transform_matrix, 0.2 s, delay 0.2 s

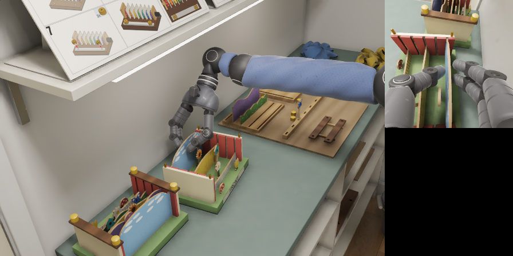R 950 -514 939, 49 50 -72, 74 -67 5, 12, tips 0 -18 176, 15 16 178, -15 17 178. Base. Camera 1070 466 1595, -12 -84 -52, -98 19 -7
matrix: 0.457 0.745 0.486 0.950 0.558 -0.666 0.496 -0.514 0.693 0.045 -0.720 0.939; gripper: 0.012; thumb: 0.000 -0.018 0.176; index: 0.015 0.016 0.178; middle: -0.015 0.017 0.178
base: 0.000 0.000 0.000

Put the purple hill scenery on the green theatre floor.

matrix: 0.457 0.745 0.486 0.950 0.558 -0.666 0.496 -0.515 0.693 0.045 -0.720 0.970; thumb: 0.000 -0.017 0.176
